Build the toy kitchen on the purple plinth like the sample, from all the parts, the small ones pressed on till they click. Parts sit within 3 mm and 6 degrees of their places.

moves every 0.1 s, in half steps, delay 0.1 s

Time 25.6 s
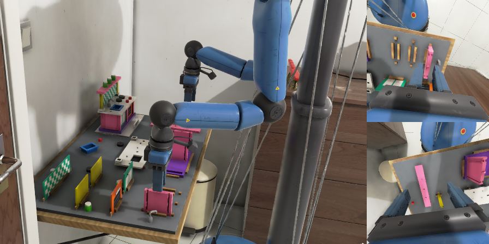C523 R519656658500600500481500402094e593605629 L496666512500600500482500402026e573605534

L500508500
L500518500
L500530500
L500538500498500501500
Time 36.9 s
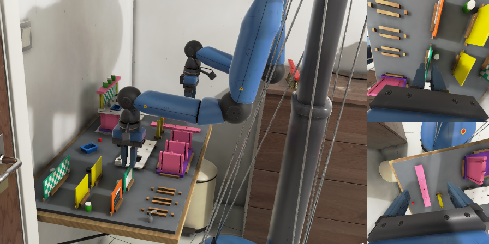C523 R519656658500600500481500402094e593605629 L469669547500600500402500518018e548606531

L500508500
L500514500
L500516500
L501516502
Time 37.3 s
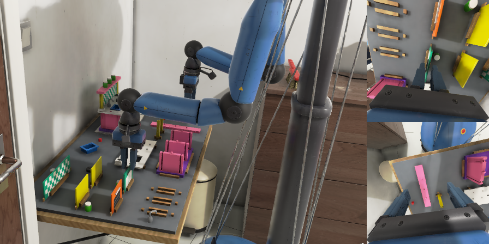C523 R519656658500600500481500402094e593605629 L469671547500600500402500518018e548606531

L501510502
hold
hold
L500500500500500500482
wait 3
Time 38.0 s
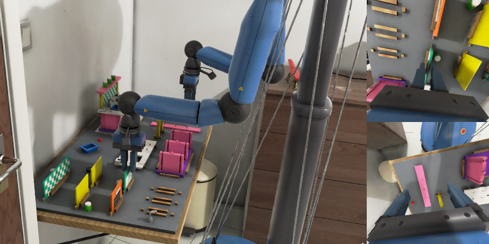C523 R519656658500600500481500402094e593605629 L470673547500600500402500518018e548606532

hold
hold
hold
hold
L500482500
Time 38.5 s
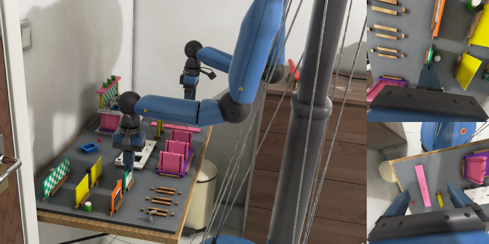C523 R519656658500600500481500402094e593605629 L469673547500600500402500518003e548606532

L502462499
L504436502
L509418508
L531424523
